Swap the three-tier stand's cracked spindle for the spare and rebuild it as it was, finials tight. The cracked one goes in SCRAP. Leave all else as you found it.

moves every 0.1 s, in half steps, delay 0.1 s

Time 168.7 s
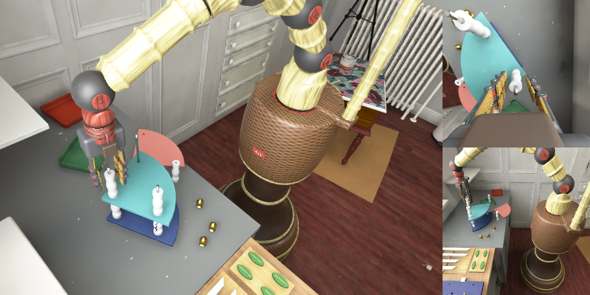C544 R453669377500600500421500439046e529551435

hold
R502496500500500500460
R504496501500500500463
hold
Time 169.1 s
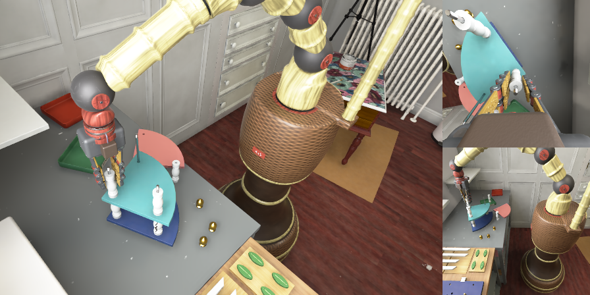C544 R453669377500600500421500439025e529552435

hold
hold
hold
hold
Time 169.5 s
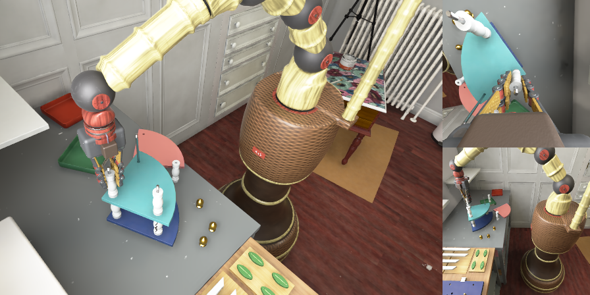C544 R454669377500600500421500439023e529551435

hold
R501488502
R501474502
R501452502
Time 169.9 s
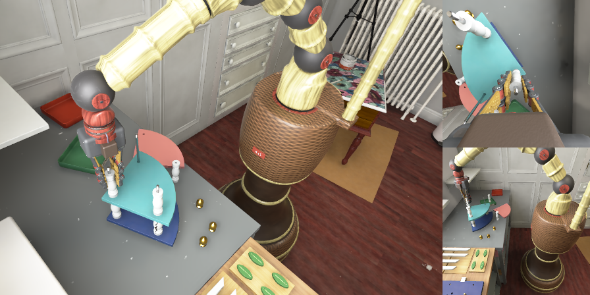C544 R453668377500600500421500439022e529551435

R503436503
R501424502
R501420502
R501420502
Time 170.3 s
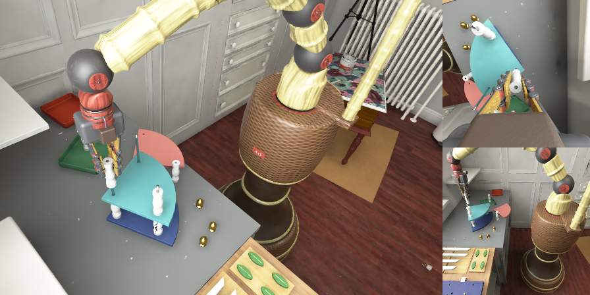C544 R453656377500600500421500439022e532547437

R501420502
R503420503
R503422503
R504426501
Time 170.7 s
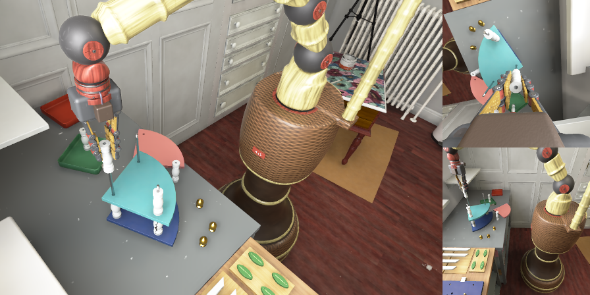C544 R454641377500600500421500439022e534542439

R502434500
R504450493500498500500
R504464482
R506482465500494500500
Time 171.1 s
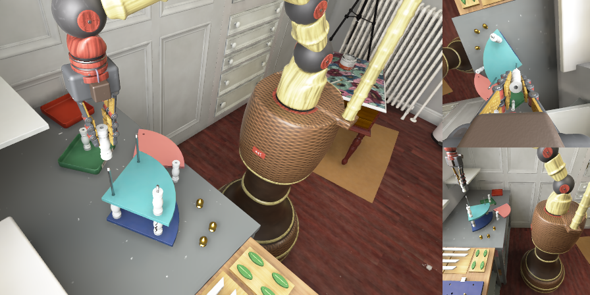C544 R454630377500600500421500439022e536539440

R508496450500492500500
R510520443500492500500
R508544442500494500500
R508574448500494500500
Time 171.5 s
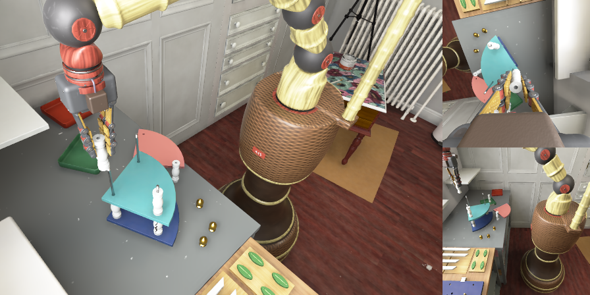C544 R455630366500600501424501435022e535543435

R507590454500494502500
R507602463498494501500
R506604466
R506606468498496500500
